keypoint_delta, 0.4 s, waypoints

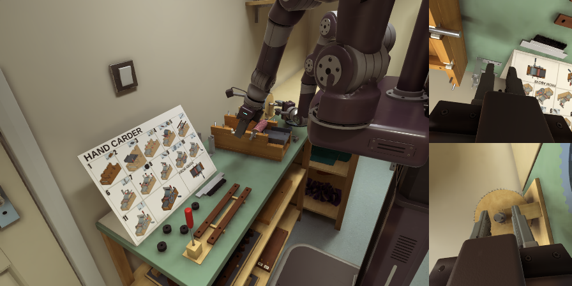R 323 503 1296, -33 3 94, -3 100 -4, 36. L 67 411 813, -34 93 18, -47 0 -88, 22. Base. Camera 581, -3 48 87, 100 7 0

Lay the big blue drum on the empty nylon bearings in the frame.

R496500508502499501501499501 L500500500 B500500500
